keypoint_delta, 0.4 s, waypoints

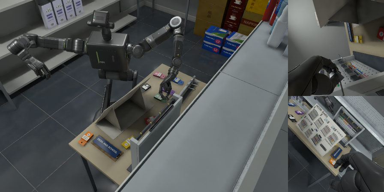R -627 933 1093, 7 100 -3, 91 -8 -41, 30, tips 15 37 124, 21 83 125, 0 83 126, -9 33 67, -19 34 61. L 160 1027 1005, 25 51 -82, 95 4 31, 10, tips 18 -59 116, 22 -86 127, 3 -82 127, -10 -33 67, -20 -34 60. Base. Camera 1279, 0 71 70, 100 0 0

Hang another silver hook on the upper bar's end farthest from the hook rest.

R501500500503499499495500502t500501500i501500500m500500500r500500501l501500500 L446457451542480515570470509t501485489i500511500m500507499r500500500l501499500
